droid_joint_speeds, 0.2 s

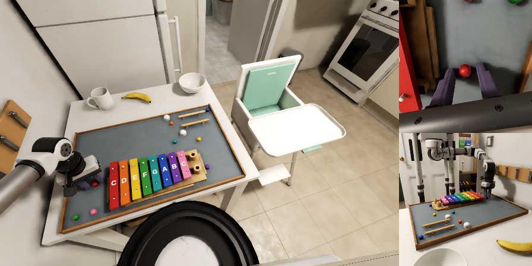R joints -102 96 107 112 90 73 146, 544 336 35, -1 0 -100, -41 91 0, 35. Torso joints 610. Base. Camera 245 -10 645, 61 -9 -79, -14 -99 0

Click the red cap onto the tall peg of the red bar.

[0.00, -0.02, 0.02, -0.01, 0.02, -0.01, 0.00, 0.68, 0.000, 0.000, 0.000, 0.00]
